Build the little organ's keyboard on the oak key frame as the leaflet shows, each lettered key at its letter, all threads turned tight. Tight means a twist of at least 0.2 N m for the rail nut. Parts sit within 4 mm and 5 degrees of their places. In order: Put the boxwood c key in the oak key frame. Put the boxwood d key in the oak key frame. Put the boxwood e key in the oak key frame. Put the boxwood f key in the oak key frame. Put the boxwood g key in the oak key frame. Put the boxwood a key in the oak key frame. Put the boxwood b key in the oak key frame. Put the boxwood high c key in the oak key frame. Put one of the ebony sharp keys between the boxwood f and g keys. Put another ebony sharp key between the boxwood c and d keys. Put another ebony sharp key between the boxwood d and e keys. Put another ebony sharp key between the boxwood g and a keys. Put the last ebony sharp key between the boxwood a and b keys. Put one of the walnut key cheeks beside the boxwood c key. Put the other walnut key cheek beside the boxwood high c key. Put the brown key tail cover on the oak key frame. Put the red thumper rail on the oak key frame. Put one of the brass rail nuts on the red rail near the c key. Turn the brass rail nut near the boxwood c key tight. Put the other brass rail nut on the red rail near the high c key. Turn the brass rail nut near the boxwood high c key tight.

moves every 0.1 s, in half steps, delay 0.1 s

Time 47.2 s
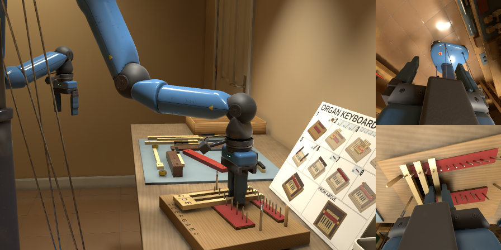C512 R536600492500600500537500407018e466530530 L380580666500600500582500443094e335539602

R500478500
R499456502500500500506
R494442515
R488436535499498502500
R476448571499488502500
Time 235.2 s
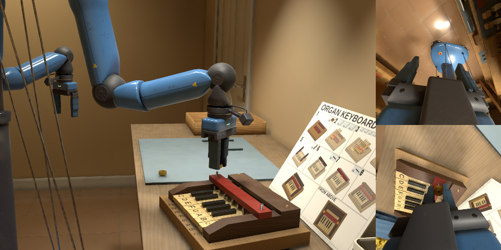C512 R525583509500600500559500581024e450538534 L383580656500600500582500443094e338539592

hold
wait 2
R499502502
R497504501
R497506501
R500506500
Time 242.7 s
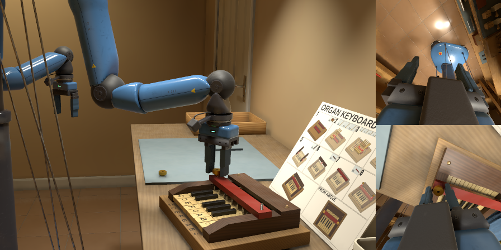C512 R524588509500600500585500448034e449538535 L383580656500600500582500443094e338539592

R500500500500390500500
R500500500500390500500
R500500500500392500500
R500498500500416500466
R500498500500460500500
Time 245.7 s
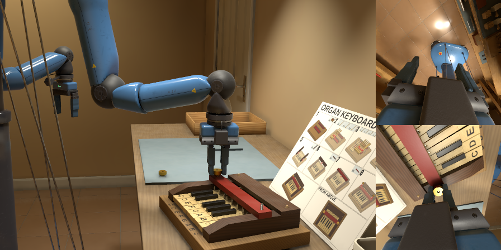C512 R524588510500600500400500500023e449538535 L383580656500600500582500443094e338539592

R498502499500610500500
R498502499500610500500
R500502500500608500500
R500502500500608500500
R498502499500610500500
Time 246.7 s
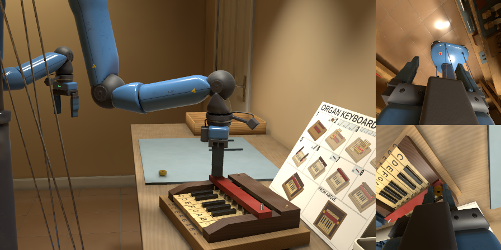C512 R524588510500600500509500600023e449538535 L383580656500600500582500443094e338539592

hold
hold
hold
hold
R500498500498500499500
R502498501498492499500
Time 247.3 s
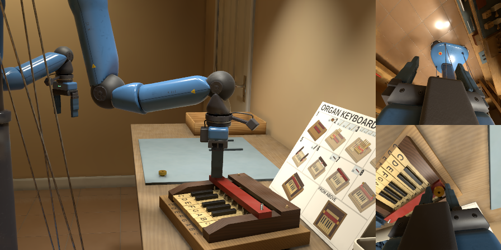C512 R524588509500600501508499600034e449538535 L383580656500600500582500443094e338539592

R502498501500452500500
R500500500500412500500
R500500500500394500500
R500500500500390500500
R501498498500392500500
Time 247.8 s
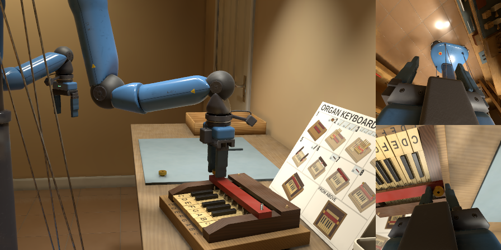C512 R524588510500600500444500583034e449538535 L383580656500600500582500443094e338539592

R500500500500392500500
R500500500500390500500
R500500500500390500500
R500498500500392500500
R498500499500390500500
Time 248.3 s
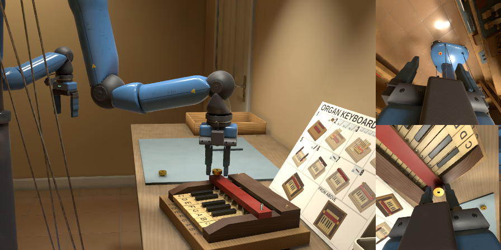C512 R524588509500600500400500503034e449538535 L383580656500600500582500443094e338539592

R498500499500390500500
R500500500499392502500
R500500500499392502500
R500500500500390500500
R500498500500390500500
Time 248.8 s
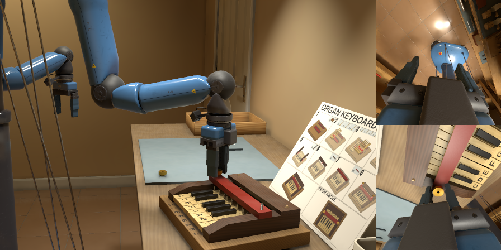C512 R524588509500600500457500410034e449538535 L383580656500600500582500443094e338539592

R500498500500390500500
R500500500500390500500
R500500500500392500500
R500500500500392500500
R500500500500390500500
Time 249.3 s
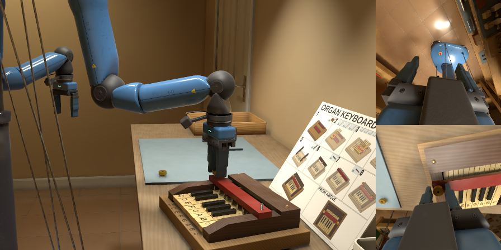C512 R524588509500600500549500413034e449538535 L383580656500600500582500443094e338539592

R500500500500390500500
R500498500500390500500
R500498500500390500500
R500500500500392500500
R500500500500392500500
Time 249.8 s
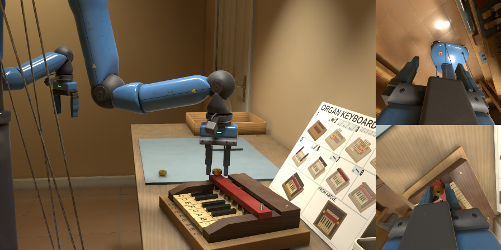C512 R524588509500600500600500500034e449538535 L383580656500600500582500443094e338539592

R500500500500398500466
R500500500500436500500
hold
hold
hold
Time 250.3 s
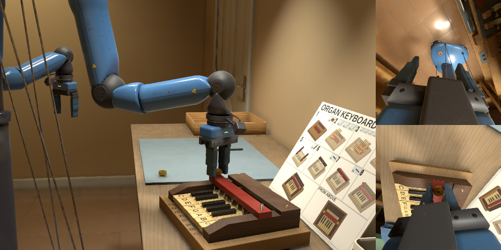C512 R525588509500600500576500565024e449538535 L383580656500600500582500443094e338539592

hold
R498498499500508500500
R498498499500546500500
R500498500500588500500
R500500500500606500500
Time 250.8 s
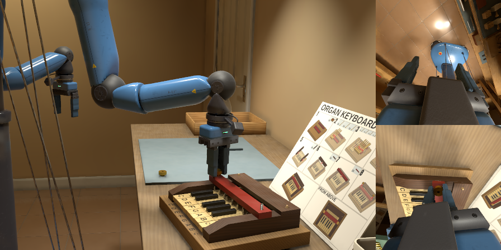C512 R525588509500600500590500543023e449538535 L383580656500600500582500443094e338539592

R500500500498608499500
R500500500498610499500
R500500500500610500500
R500500500500610500500
R500500500500610500500
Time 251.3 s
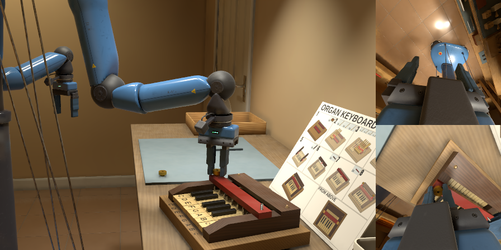C512 R524588509500600500588500452023e449538535 L383580656500600500582500443094e338539592

R500500500500610500500
R500500500500610500500
R500500500500610500500
R500500500500608500500
R500500500500608500500
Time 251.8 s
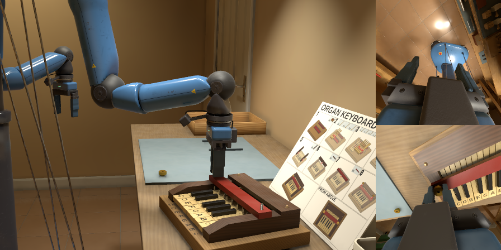C512 R524588510500600500501500400023e449538535 L383580656500600500582500443094e338539592

R501500498500610500500
R501500498500610500500
R501500498500610500500
R501500498500610500500
R501500498500610500500
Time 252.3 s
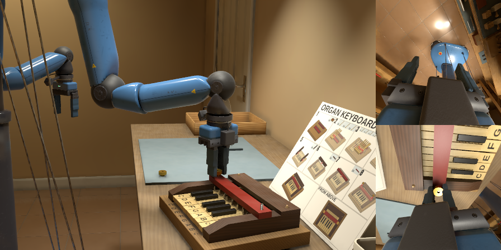C512 R524588510500600500409500459023e449538535 L383580656500600500582500443094e338539592

R499500497498610499500
R499500497498608499500
R498500499500610500500
R498500499500610500500
R498500499500610500500
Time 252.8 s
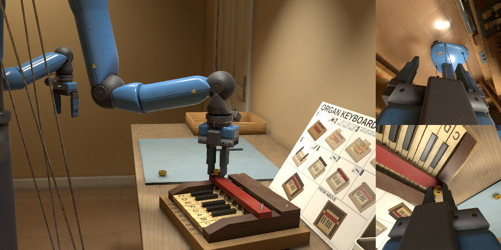C512 R525589510500600500414500550023e449538535 L383580656500600500582500443094e338539592

R498500499500610500500
R498500499500610500500
R498500499500602500500
R498500499500562500500
R498500499500520500500
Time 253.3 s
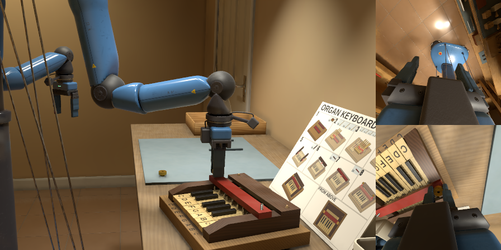C512 R525589510500600500499500600023e449538535 L383580656500600500582500443094e338539592

hold
hold
R498500499500500500511
hold
hold
hold
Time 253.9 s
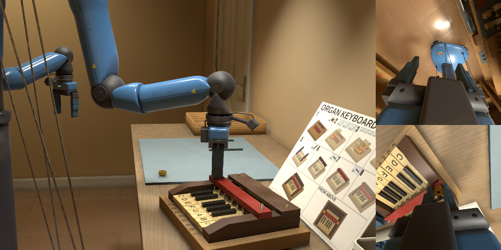C512 R524589509500600500509500600033e449538535 L383580656500600500582500443094e338539592

hold
hold
R500498500500474500500
R500500500500430500500
R500500500500400500500
R500500500500392500500
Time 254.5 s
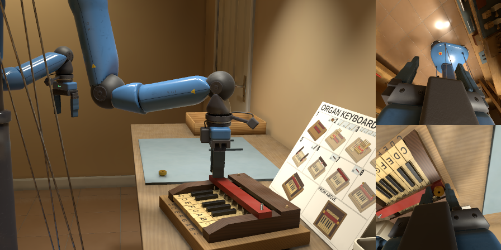C512 R524589509500600500483500599034e449538535 L383580656500600500582500443094e338539592

R500498500500390500500
R500498500500390500500
R500500500500390500500
R500500500500390500500
R500500500500390500500
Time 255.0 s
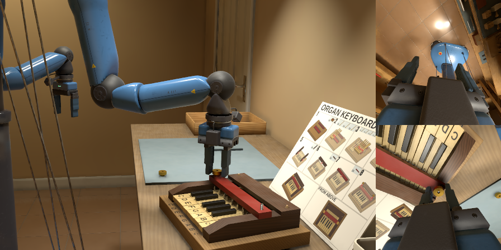C512 R524589509500600500406500534034e449538535 L383580656500600500582500443094e338539592

R500500500500392500500
R500500500500392500500
R500500500500390500500
R500498500500390500500
R500498500500390500500
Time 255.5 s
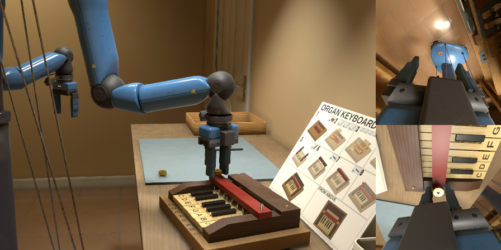C512 R524589509500600500424500435034e449538535 L383580656500600500582500443094e338539592

R500500500500390500500
R500500500500390500500
R500500500500392500500
R500500500500392500500
R500500500500390500500
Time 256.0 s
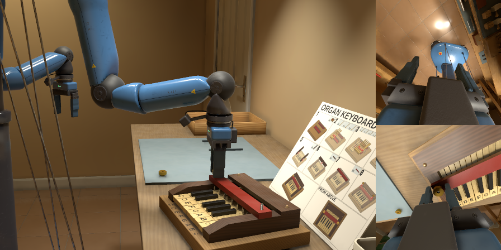C512 R524589509500600500519500402034e449538535 L383580656500600500582500443094e338539592

R500498500498390499500
R500498500498390499500
R498500499500392500500
R498500499500392500500
R500500500500390500500
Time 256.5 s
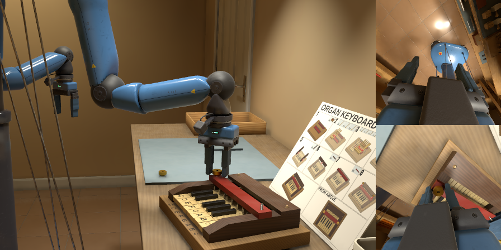C512 R524589509500600500595500469034e449538535 L383580656500600500582500443094e338539592

R500500500500390500500
R500500500500390500500
R500500500498416499494
R500498500498462499500
hold
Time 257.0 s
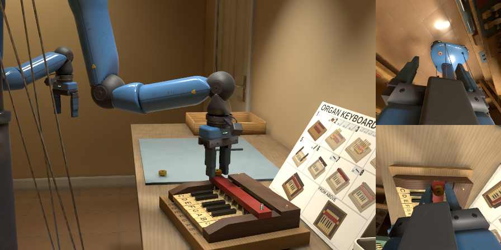C512 R524589509500600500579500562034e449538535 L383580656500600500582500443094e338539592

hold
R500500500500500500494
R500500500500500500494
R500500500500500500494
hold
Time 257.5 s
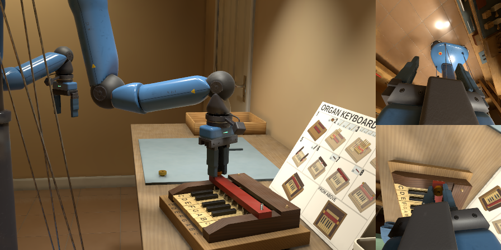C512 R525589509500600500576500565024e449538535 L383580656500600500582500443094e338539592

R500500500500526500500
R500500500502570501494
R500500500502600501500
R500500500500608500500
R500500500500610500500
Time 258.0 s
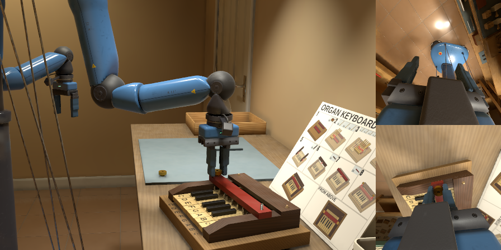C512 R524589509500600500597500524023e449538535 L383580656500600500582500443094e338539592

R500500500500610500500
R500500500500608500500
R500500500500608500500
R500500500500610500500
R500500500500610500500
